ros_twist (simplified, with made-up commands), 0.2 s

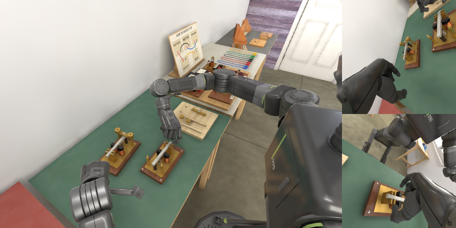R 436 -166 112, 11 20 -97, -85 53 1, 35, tips 16 13 112, 15 84 118, 6 43 74, -10 41 65, -21 40 59. L 571 130 162, 33 2 -94, -45 88 -14, 25, tips 15 -19 124, 15 -74 125, 6 -44 75, -10 -40 66, -21 -39 60. Base. Camera 268 327 713, 23 -71 -66, -95 -32 0

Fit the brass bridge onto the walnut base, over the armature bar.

right_twist: {linear: {x: -0.055, y: -0.258, z: -0.037}, angular: {x: 0.05, y: -0.06, z: -1.06}}
right_gripper: {position: 0.022}
right_thumb: {thumb_x: 0.008, thumb_y: 0.037, thumb_z: -0.001}
right_index: {index_x: 0.008, index_y: -0.038, index_z: -0.019}
right_middle: {middle_x: 0.000, middle_y: 0.000, middle_z: 0.000}
right_ring: {ring_x: 0.000, ring_y: 0.000, ring_z: 0.000}
right_little: {little_x: 0.000, little_y: 0.000, little_z: 0.000}
left_twist: {linear: {x: -0.001, y: -0.006, z: 0.001}, angular: {x: 0.00, y: 0.00, z: 0.00}}
left_gripper: {position: 0.025}
left_thumb: {thumb_x: 0.000, thumb_y: 0.000, thumb_z: 0.000}
left_index: {index_x: 0.000, index_y: 0.000, index_z: 0.000}
left_middle: {middle_x: 0.000, middle_y: 0.000, middle_z: 0.000}
left_ring: {ring_x: 0.000, ring_y: 0.000, ring_z: 0.000}
left_little: {little_x: 0.000, little_y: 0.000, little_z: 0.000}
cmd_vel: {linear: {x: 0.000, y: 0.000}, angular: {z: 0.00}}
